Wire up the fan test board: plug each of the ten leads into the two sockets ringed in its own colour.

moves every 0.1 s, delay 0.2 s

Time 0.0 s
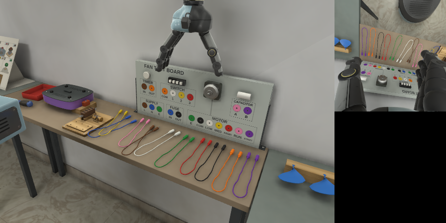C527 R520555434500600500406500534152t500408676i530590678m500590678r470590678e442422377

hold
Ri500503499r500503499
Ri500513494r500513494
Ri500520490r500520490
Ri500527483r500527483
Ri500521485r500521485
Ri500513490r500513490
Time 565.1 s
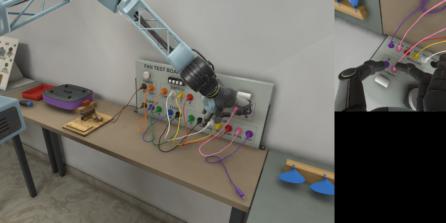C527 R567605450560569539422541548023t500476658i530624657m500522660r470624657e438490460

R500499477506517506500e504486491
R499500479506517506500e503487492
R499501479506518506500
R500502478506519505500
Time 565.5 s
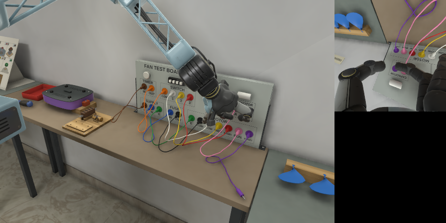C527 R567604441562571533433527569023t500476658i530624657m500522660r470624657e442482454

R500502480506518504500
R499503481506518504500
R499503481506518504500
R500503481506519503500
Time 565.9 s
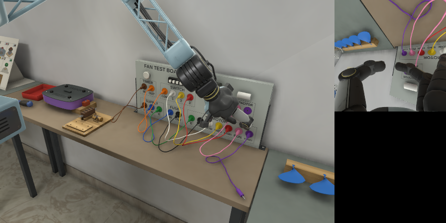C527 R567605432564573523451516586022t500476658i530624657m500522660r470624657e443477451

R500504482506519502500
R499506483505519501500
R499506483505519501500
R499506483505519501500
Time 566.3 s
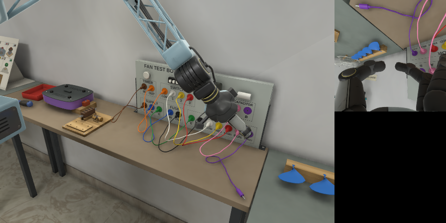C527 R567607424566574512476506597022t500476658i530624657m500522660r470624657e445474448

R500507484505519500500
R500508485504519500500
R499509486503519500500
R500509486503520499500
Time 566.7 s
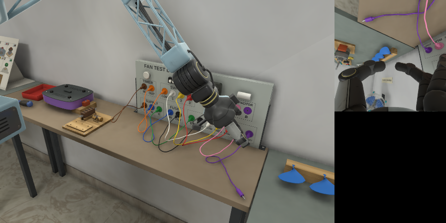C527 R567610417567574499503499600022t500476658i530624657m500522660r470624657e446474448

R500511487503520499500
R500511488502520499500
R500511487502519499500
R500512488502519499500
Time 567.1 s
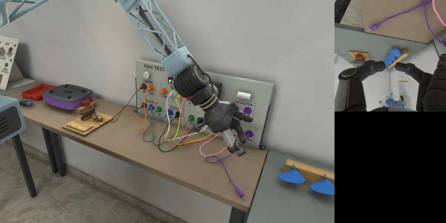C527 R566614411566574484530494595022t500476658i530624657m500522660r470624657e446478450

R499513489502520499500
R499514489502520499500
R500515490501519499500
R499517490501519499500
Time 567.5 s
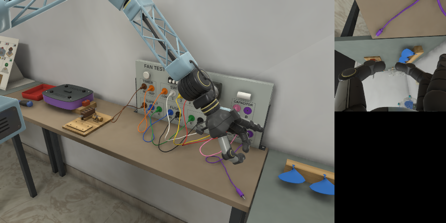C527 R566619405560574468556490583022t500476658i530624657m500522660r470624657e447485452

R499521492501519499500
R498524494500519499500
R498524496500518499500
R498522498500515500500
